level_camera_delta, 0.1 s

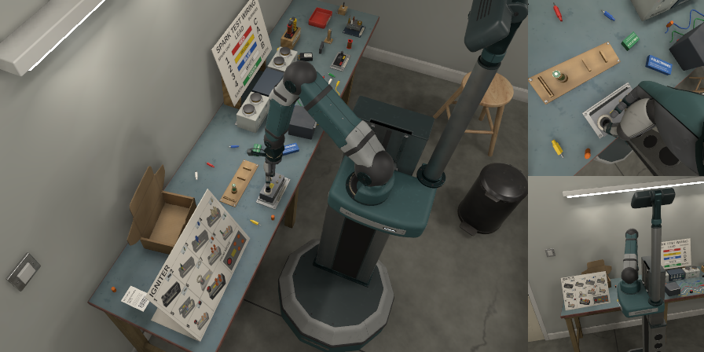R 11 1520 1028, -9 80 -59, 12 60 79, 6, tips 15 31 125, 16 61 126, 7 44 69. Base. Camera 1614, 0 82 57, 100 0 0

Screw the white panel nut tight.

R500501500500500500534t500471501i499530501m500500501 B500500500
